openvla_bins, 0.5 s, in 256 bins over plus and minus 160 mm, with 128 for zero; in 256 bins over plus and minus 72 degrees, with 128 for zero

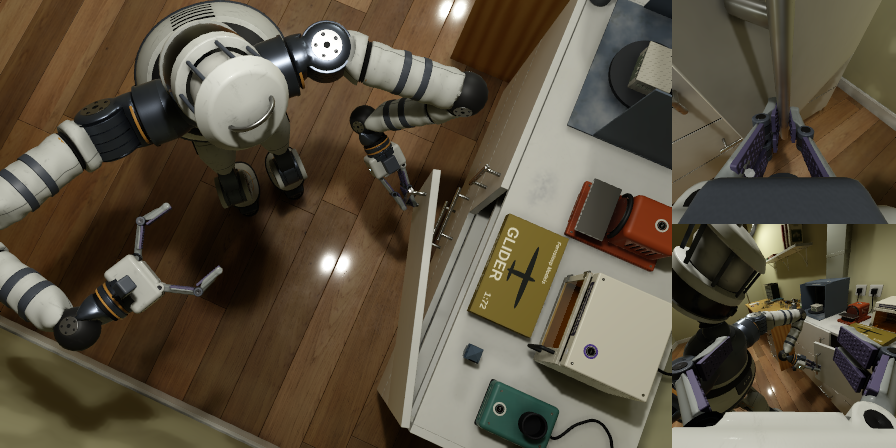R -229 21 986, 76 -62 18, 63 78 4, 120. L 172 -57 1489, 46 80 39, -85 53 -8, 11. Camera 2098, 0 -16 -99

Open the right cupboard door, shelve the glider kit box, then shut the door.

128 128 128 128 128 128 255 128 128 128 128 128 128 77
